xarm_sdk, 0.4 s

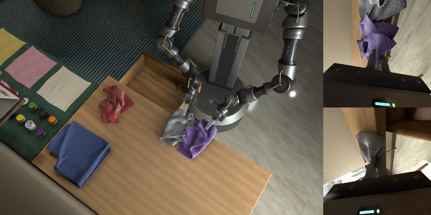R 557 -108 823, 89 3 -46, -46 -1 -89, 10. L 592 50 823, 82 -34 -47, -43 18 -88, 9. Base. Camera 1335 120 2482, -41 -20 -89, -38 92 -3
right.set_servo_cartesian([556.9, -107.9, 823.2, -117.4, 0.4, -88.5])
right.set_gripper_position(79)
left.set_servo_cartesian([592.3, 49.9, 822.5, -117.9, 0.0, -112.6])
left.set_gripper_position(71)
base.move(0.0, 0.0, 0.0)

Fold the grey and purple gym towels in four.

right.set_servo_cartesian([558.3, -107.8, 824.4, -121.0, 1.0, -88.5])
right.set_gripper_position(41)
left.set_servo_cartesian([592.6, 49.7, 823.9, -121.1, -0.4, -112.6])
left.set_gripper_position(33)
base.move(0.1, 0.0, 0.0)
